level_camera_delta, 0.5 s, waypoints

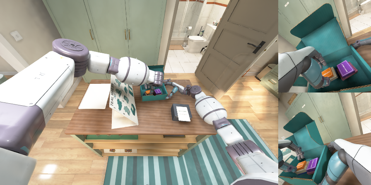R 228 660 630, -86 50 -7, -8 1 100, 119, tips 21 -21 146, 30 142 146, 6 141 148. L 89 619 611, -1 100 3, 33 3 -94, 45, tips 21 -25 153, 30 -91 154, 5 -91 155. Base. Head 0 47. Camera 1546, 0 73 68, 100 0 0

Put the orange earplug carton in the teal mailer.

R500500500500500500500t501508503i500495502m499496501 L524393489498501500502t500501500i500499500m500499500
